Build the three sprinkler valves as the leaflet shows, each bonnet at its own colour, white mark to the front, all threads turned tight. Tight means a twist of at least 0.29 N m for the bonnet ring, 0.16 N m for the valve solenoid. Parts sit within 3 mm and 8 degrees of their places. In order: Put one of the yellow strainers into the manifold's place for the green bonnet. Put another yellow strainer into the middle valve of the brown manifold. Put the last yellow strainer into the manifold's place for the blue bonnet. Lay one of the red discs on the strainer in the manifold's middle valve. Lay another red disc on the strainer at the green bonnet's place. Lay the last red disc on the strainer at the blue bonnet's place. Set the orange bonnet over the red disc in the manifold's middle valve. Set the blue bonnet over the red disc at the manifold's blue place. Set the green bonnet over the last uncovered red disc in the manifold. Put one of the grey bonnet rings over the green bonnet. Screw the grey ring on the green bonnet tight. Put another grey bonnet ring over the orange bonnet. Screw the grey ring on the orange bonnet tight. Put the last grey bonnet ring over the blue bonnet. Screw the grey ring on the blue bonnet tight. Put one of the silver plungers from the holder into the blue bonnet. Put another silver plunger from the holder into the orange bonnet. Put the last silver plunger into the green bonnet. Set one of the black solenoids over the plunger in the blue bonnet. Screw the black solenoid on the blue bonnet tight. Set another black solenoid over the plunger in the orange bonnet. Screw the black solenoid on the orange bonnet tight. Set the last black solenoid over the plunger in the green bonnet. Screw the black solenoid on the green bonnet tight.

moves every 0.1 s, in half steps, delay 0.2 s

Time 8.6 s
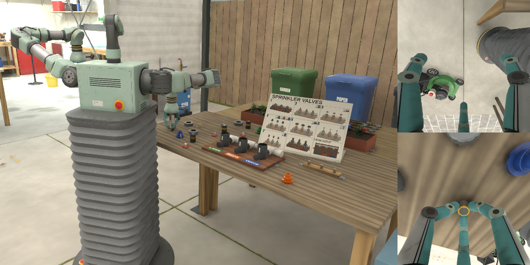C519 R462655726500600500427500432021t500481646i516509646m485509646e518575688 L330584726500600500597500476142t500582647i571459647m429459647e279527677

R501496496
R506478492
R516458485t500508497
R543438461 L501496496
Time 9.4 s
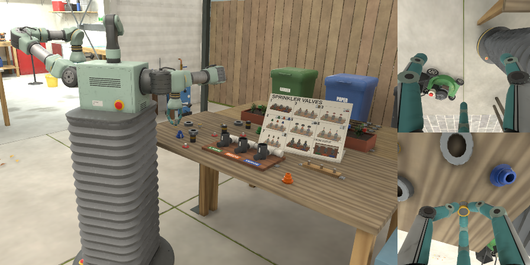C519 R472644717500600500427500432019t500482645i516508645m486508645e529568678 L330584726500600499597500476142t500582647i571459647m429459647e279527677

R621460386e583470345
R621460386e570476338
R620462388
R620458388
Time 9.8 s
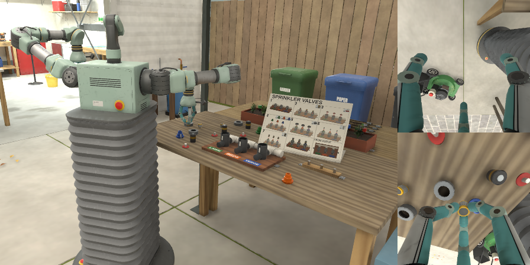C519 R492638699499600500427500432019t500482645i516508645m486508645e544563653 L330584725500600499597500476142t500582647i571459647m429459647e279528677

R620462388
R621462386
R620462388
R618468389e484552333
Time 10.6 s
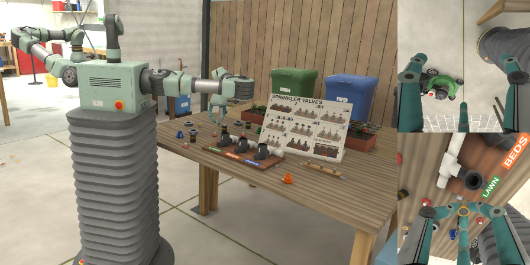C519 R532627663499600500427500432019t500482645i516508645m486508645e547573594 L330584725500600500597500476142t500582647i571459647m429459647e279527677

R521526482
R507518493
hold
R500502497
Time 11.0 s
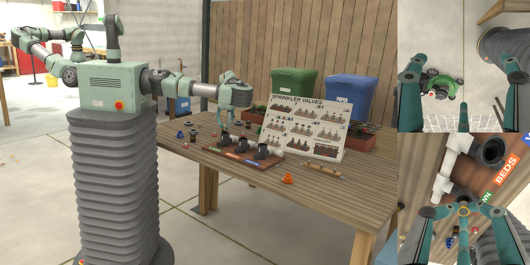C519 R538632658499600500427499432019t500482645i516508645m486508645e545576588 L331584725500600500597500476142t500582647i571459647m429459647e279527677

hold
R499498499
hold
hold
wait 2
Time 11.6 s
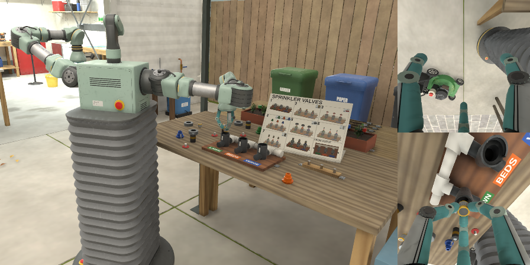C519 R538632658500600500427500432019t500482645i516508645m486508645e545576588 L330584725500600500597500476142t500582647i571459647m429459647e279527677

R497498500
hold
hold
R497496497
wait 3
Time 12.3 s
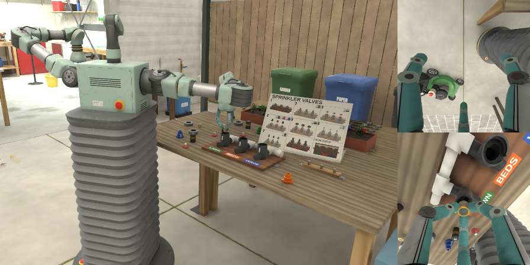C519 R537632658500600500427500432019t500482645i516508645m486508645e545576588 L330584725500600500597500476142t500582647i571459647m429459647e279527677

R499500499
R497502497
R496506496
R496508496i489494495m510493495
R499512496
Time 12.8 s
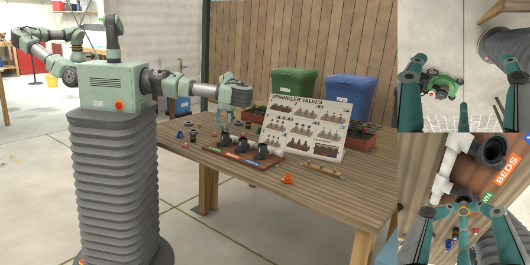C519 R537633658500600500427500432019t500482645i516508645m486508645e545576588 L330584725500600500597500476142t500582647i571459647m429459647e279527677

R500512497
R499512499
R499512499
R499512499
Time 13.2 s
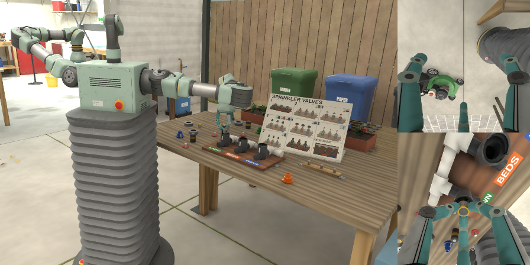C519 R537635658500600500427500432019t500482646i515508645m485508646e545576588 L330584725500600500597500476142t500582647i571459647m429459647e279527677

R499512499
R499512499
R499512499
R499510499
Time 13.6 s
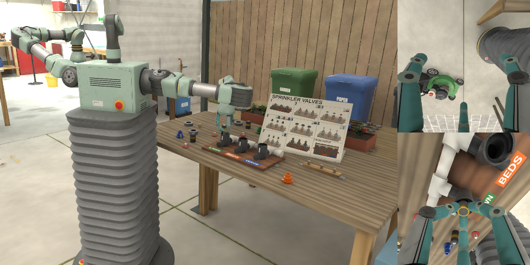C519 R537637658500600500427499432019t500482646i515508645m485508646e545576588 L330584725500600500597500476142t500582647i571459647m429459647e279527677

R499498499
hold
hold
hold
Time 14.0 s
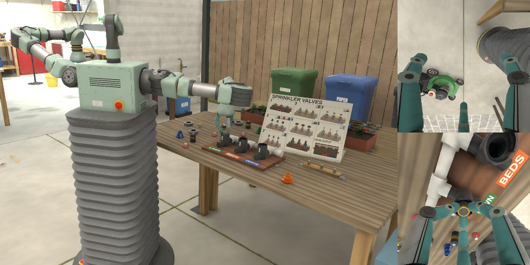C519 R537638658500600500427500432019t500482645i515509646m485508646e545576588 L330584725500600500597500476142t500582647i571459647m429459647e279527677

hold
hold
Rt500507497i491494495m510494495
R501498499t500503499i496498498m504498498
Rt500499500i501500500m499500500
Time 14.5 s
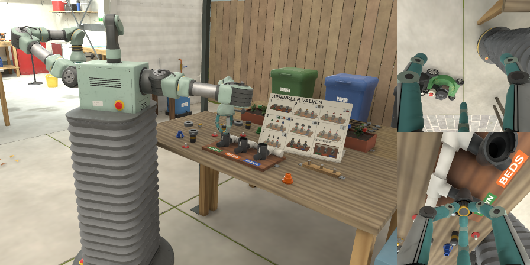C519 R537638658500600500427500432019t500482645i516509646m485508646e545576588 L330584725500600500597500476142t500582647i571459647m429459647e279527677

Rt500498500i501501500m498501500
Rt500496500i502501500m497501500
Rt500496500i503501500m497501500
Rt500496501i503501500
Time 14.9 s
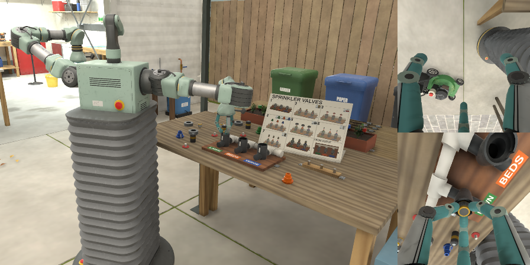C519 R537638658500600500427500432022t500482645i517510646m484509646e545576588 L330584725500600500597500476142t500582647i571459647m429459647e279527677

Rt500496501m497501500
R499498499t500494502i504502501m496502501
R497482503501498499500t500488502i508505501m490506501
R494464511501494499500t500486502i510506501m489507501
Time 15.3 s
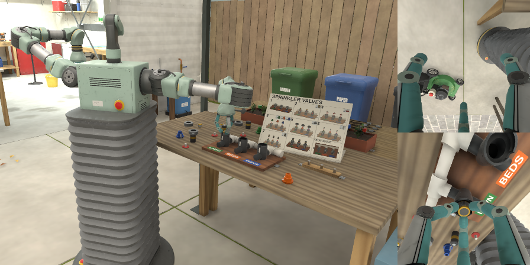C519 R537638658500600500427500432024t500480644i518510645m482509645e545576588 L330584725500600500597500476142t500582647i571459647m429459647e279527677

R481456547501488499500t500492501i507505501m493505501
R467460589500484500500t500499500i502501500m498501500
R451478630500480500500t500503500i499500500m501499500
R445498652500478500500
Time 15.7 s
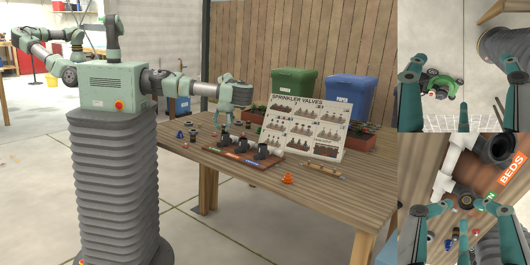C519 R535632664500600500430501428046t500468647i527515646m473515646e548573595 L331584725500600500597500476142t500582647i571459647m429459647e279527677

R440512661500476500500
R438518662501476501500e495454691
R438520662501476501500e479466687
R440520661503476500500e462474684
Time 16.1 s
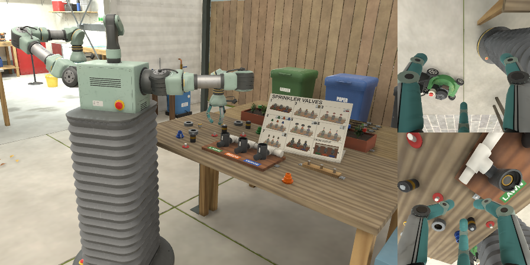C519 R525633690500600499441500419043t500471646i526515646m474514646e550563626 L331584726500600499597500476142t500582647i571459647m429459647e279527677

R440522661503476500500
R440522661503476500500
R441526659503476500500
R444532654503476500500
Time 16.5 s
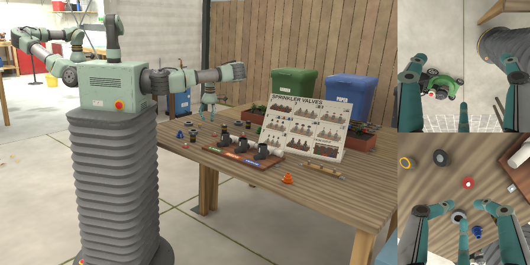C519 R515637718500600500453500412043t500471646i526515646m474514646e543560655 L330584725500600500597500476142t500582647i571459647m429459647e279527677

R451542630503476500500
R463550599501476499500
R478550558500480500500
R493540527501484499500
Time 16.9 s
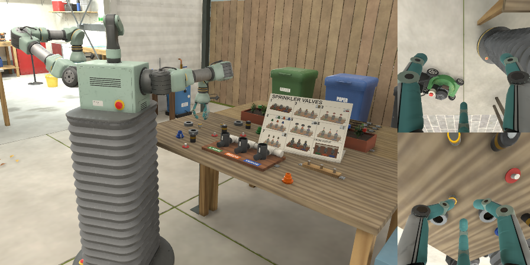C519 R506644741500600500465500406043t500471646i526515646m474514646e529565677 L330584726500600500597500476142t500582647i571459647m429459647e279527677

R500524506
R501512499
hold
R500500497501500501500
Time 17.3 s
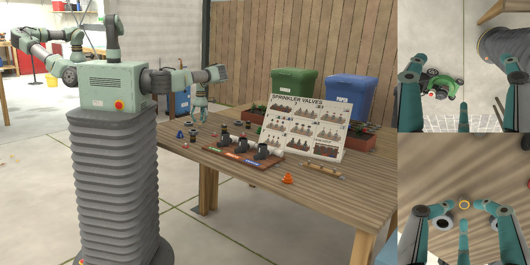C519 R505650745501600500472500404043t500471646i526515646m474514646e526568681 L330584725500600500597500476142t500582647i571459647m429459647e279527677

hold
hold
hold
hold
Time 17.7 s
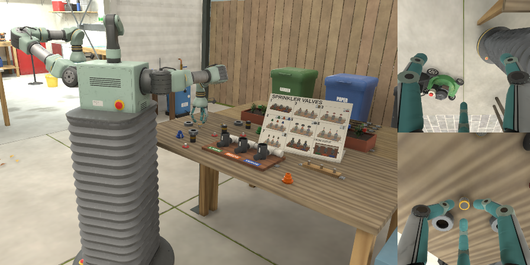C519 R504650745500600501472501404043t500471646i526515646m474514646e526569681 L330584726500600500597500476142t500582647i571459647m429459647e279527677

hold
hold
R503498497
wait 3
R501510496
R501520496t500504500i497498500m503499500
R501528496m504498500
R500524497t500508500i493496500m507496500
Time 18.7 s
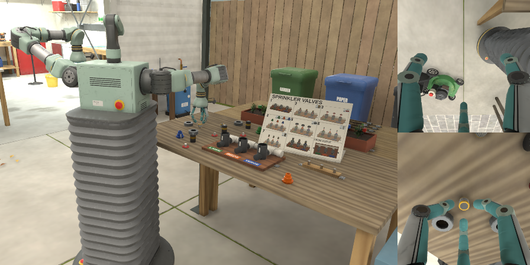C519 R505651745500600501472501404042t500471646i526515646m474514646e527569681 L330584725500600500597500476142t500582647i571459647m429459647e279527677

R500514497t500512500i490494500m510495500
Ri490494500m510494500
Rt500502499i497498499m503498499
Rt500504497i493496496m507496496
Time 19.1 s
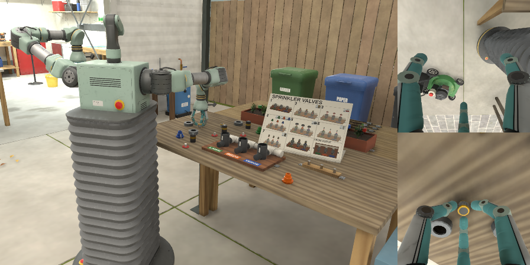C519 R505655745500600500472500404024t500481647i518510647m482510646e526572681 L330584726500600500597500476142t500582647i571459647m429459647e279527677

Rt500509495i489494493m512494493
R501494496t500510496i488493494m513493494
R504478490
R510456479
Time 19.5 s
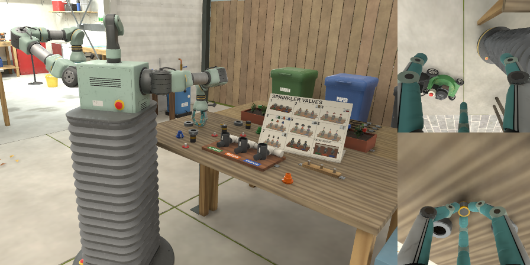C519 R505655745500600501472501404019t500484645i516509645m484509646e526572681 L330584725500600500597500476142t500582647i571459647m429459647e279527677

R526438444i488494494
R544432406
R562440372
R570450355
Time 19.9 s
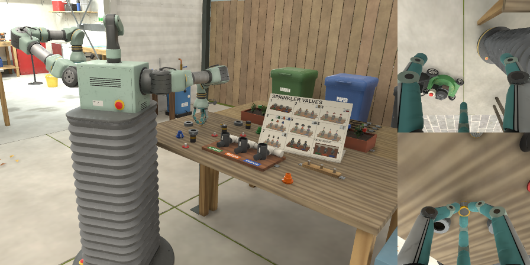C519 R507648740500600501472501404018t500484646i516509646m485509646e532566674 L330584726500600499597500476142t500582647i571459647m429459647e279527677

R575460348
R573464346
R572466345
R570466346
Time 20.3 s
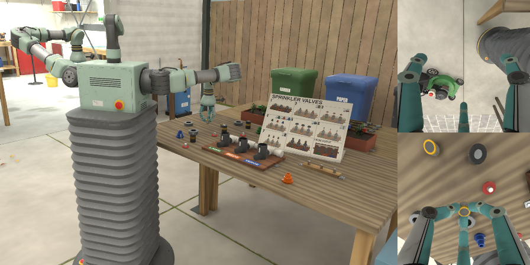C519 R519640717500600501472501404018t500484646i516509646m485509646e545562649 L330584725500600500597500476142t500582647i571459647m429459647e279527677

R570466346
R572466348
R572464348
R572466348
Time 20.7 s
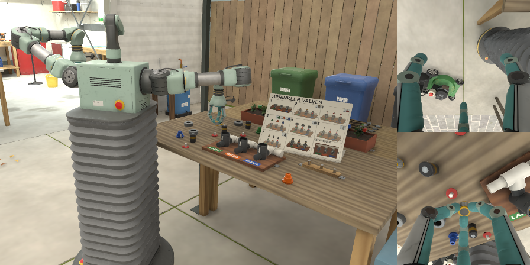C519 R532635691500600501472501404018t500484646i516509646m485509646e551564619 L330584725500600500597500476142t500582647i571459647m429459647e279527677

R572466348
R572466348e458566361
R572470348e450558370
R567480355e447546387
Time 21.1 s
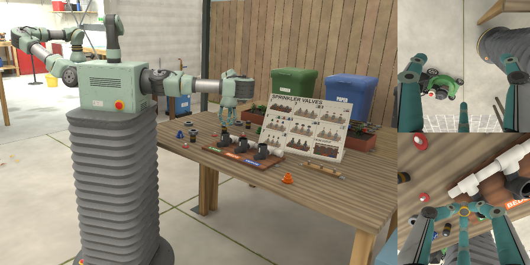C519 R544629666500600501472501404018t500484646i516509646m485509646e547574592 L330584725500600500597500476142t500582647i571459647m429459647e279527677

R557498376
R546516404
R527526442
R514526472
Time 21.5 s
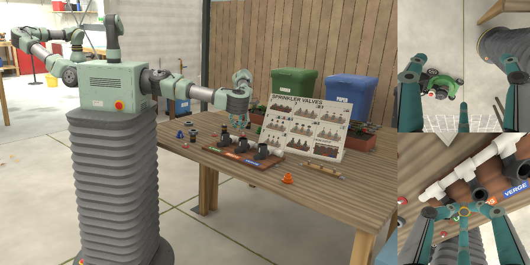C519 R555627643499600501472501404018t500484646i516509646m485509646e538581574 L330584725500600500597500476142t500582647i571459647m429459647e279527677

R504518490
R500510497
hold
hold
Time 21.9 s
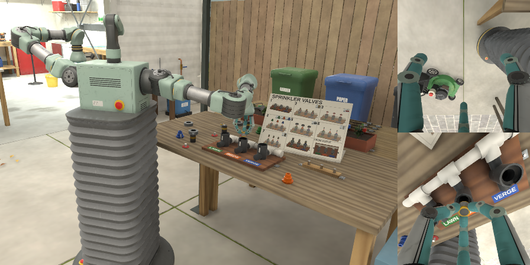C519 R558632638500600501472500404018t500484646i516509646m485509646e536582571 L331584725500600500597500476142t500582647i571459647m429459647e279527677

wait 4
R497496500
hold
hold
R499498499
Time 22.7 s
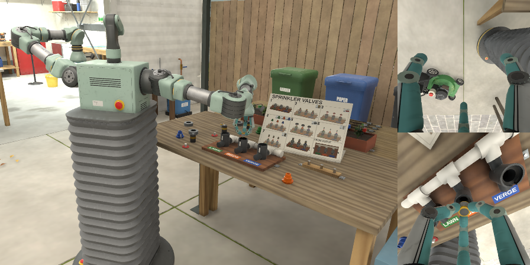C519 R558632638500600500472500404018t500484646i516509646m485509646e536582571 L331584725500600500597500476142t500582647i571459647m429459647e279527677

hold
Ri489493494m512493493
hold
R499500501
R499504501
R499508501
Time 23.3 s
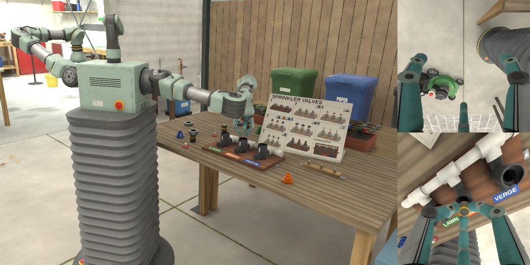C519 R558632638500600500472500404018t500484646i516508646m485509646e536582571 L331584725500600500597500476142t500582647i571459647m429459647e279527677

R499510499
R499510499
R499512499
R499512499
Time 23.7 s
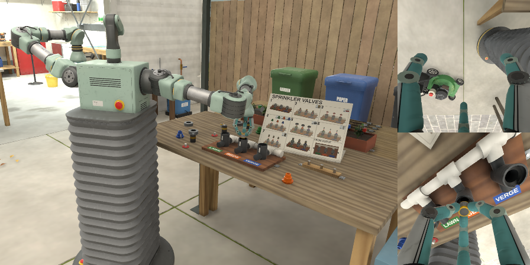C519 R558634638500600500472500404018t500484646i516508646m485508646e536583572 L330584725500600500597500476142t500582647i571459647m429459647e279527677

R499512499
R499512499
R499512499
R499512499e500508503
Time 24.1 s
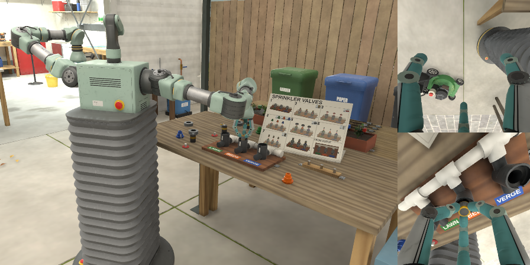C519 R558636638500600500472500404018t500484646i516508646m485508646e536583572 L330584725500600500597500476142t500582647i571459647m429459647e279527677

R497512497e499510501
R499498499e501500501
hold
hold
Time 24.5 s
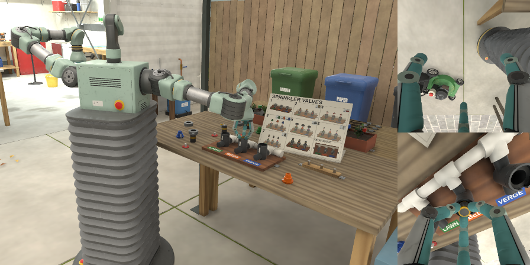C519 R558638639500600501472501404018t500484645i516509646m485509646e536584571 L330584725500600500597500476142t500582647i571459647m429459647e279527677

hold
hold
Ri488494494
Rt500507496i489495495m511493494
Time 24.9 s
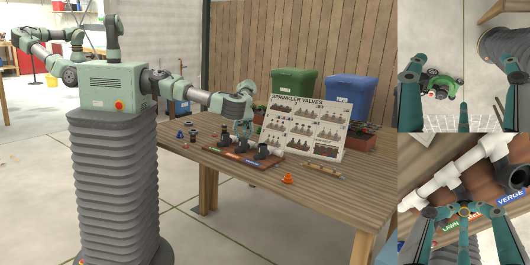C519 R558637638500600501472500404018t500484646i516508645m485509645e536584571 L331584725500600500597500476142t500582647i571459647m429459647e279527677

Rt500503499i495498498m505497498
Rt500499500i501500500m500501500
Rt500498500i502501500m499501500
Rt500497500i503501500m498501500
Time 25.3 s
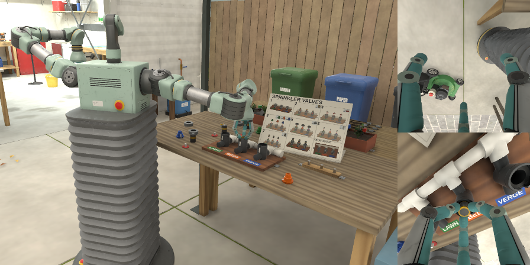C519 R558637638500600500472500404020t500483646i516509646m484509646e536584572 L330584725500600500597500476142t500582647i571459647m429459647e279527677

Rt500496500i503502500m497502500
hold
Rt500496500i501501500m498501500
R499496496t500498500
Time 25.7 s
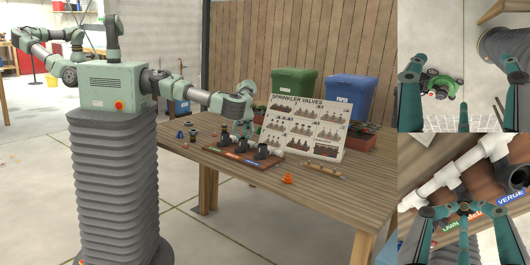C519 R558637639500600500472500404026t500479646i519511646m482511646e536584572 L330584725500600500597500476142t500582647i571459647m429459647e279527677

R497484500t500494500i506503500m493503500
R496466507t500494501i506503501m494503501
R491456540499500499500i505503501
R485458579
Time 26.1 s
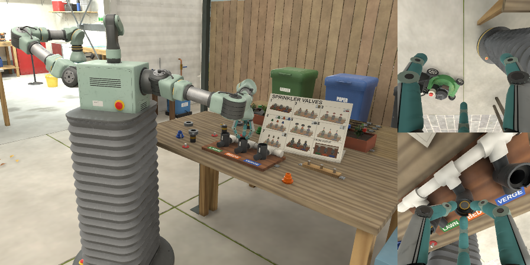C519 R558636639500600500472500404036t500474646i523513646m477513646e537583572 L331584725500600500597500476142t500582647i571459647m429459647e279527677

R479474619m499501500
R476492641t500499500
R475506654
R474512655
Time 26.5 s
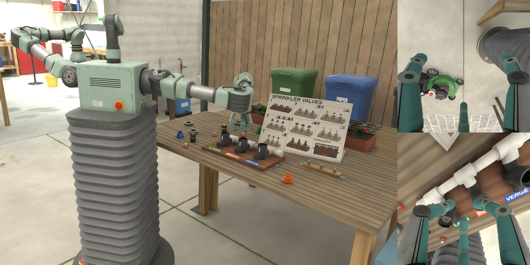C519 R555631655501600499472500404041t500472647i525514647m475514647e544577586 L330584725500600500597500476142t500582647i571459647m429459647e279527677

R472514654
R472516654e519438661
R472516654e506444668
R472516657e493456670
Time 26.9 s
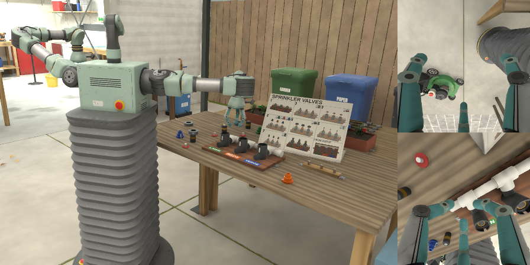C519 R551634681500600499472499404042t500471647i525514647m475514646e551567612 L331584725500600500597500476142t500582647i571459647m429459647e279527677

R472516657e479468670
R472516657e468488667
R474516655e455496665
R472518654e444510659
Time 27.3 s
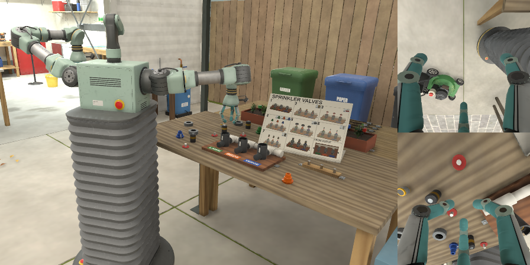C519 R546637708500600499472499404042t500471647i525514647m475514646e548560640 L330584726500600500597500476142t500582647i571459647m429459647e279527677

R474522650
R472530643
R478540617
R484548586
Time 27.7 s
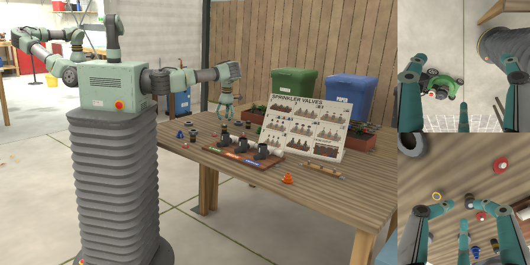C519 R541641734500600499472499404042t500471647i525514647m475514646e537563666 L330584726500600500597500476142t500582647i571459647m429459647e279527677

R493544549
R497536523
R500522506
hold
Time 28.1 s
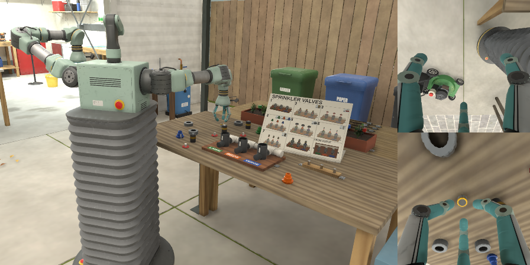C519 R539649746500600499472499404042t500471647i525514647m475514646e528569679 L330584726500600500597500476142t500582647i571459647m429459647e279527677

R500502497
hold
hold
hold
hold
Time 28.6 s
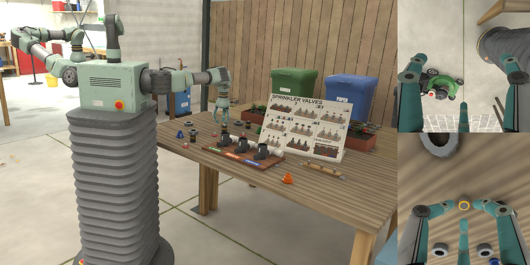C519 R539651746500600500472500404042t500471647i525514647m475514646e528571679 L330584726500600500597500476142t500582647i571459647m429459647e279527677

hold
hold
R500496494
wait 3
R500508497
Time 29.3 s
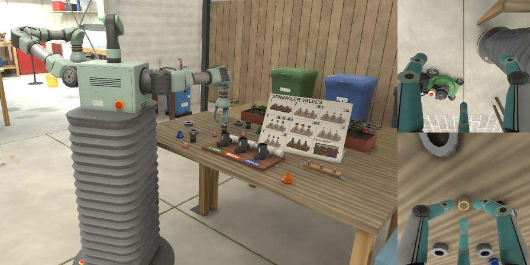C519 R539651746500600500472500404042t500471647i525514647m475514646e528571679 L330584725500600500597500476142t500582647i571459647m429459647e279527677

R500520497t500504500i496498500m503498500
R500526497t500503499i496498499m503498499
R500522497t500506498i492496497m508496497
R500512497t500506500i495497500m505497500
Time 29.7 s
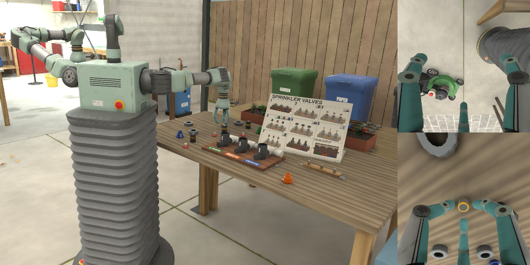C519 R539653746500600500472500404037t500474646i523513647m477513646e528572679 L330584725500600500597500476142t500582647i571459647m429459647e279527677

Rt500510501i491495501m508495501
Rt500509502m507496502
Rt500502499i497498499m503498499
Rt500505496i492496495m508496495
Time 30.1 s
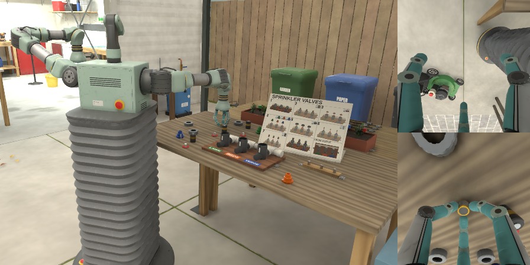C519 R539655746500600500472500404021t500482647i516509647m483509647e528573679 L330584725500600500597500476142t500582647i571459647m429459647e279527677

Rt500509494i487493492m513493492
hold
R499494496m512494494
R501474493
R503450486
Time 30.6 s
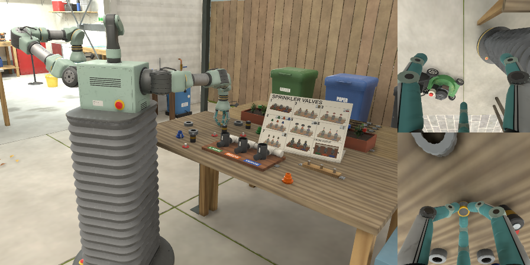C519 R540655746500600500472500404019t500483645i515508646m484509645e528573679 L330584726500600500597500476142t500582647i571459647m429459647e279527677

R512422458
R520408424
R533416383
R542436355
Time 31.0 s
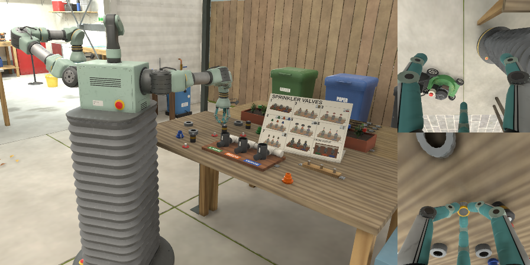C519 R540647743501600500472500404019t500483645i515508646m484509645e533566673 L330584726500600499597500476142t500582647i571459647m429459647e279527677

R548456338
R548468332
R548474332
R548476332
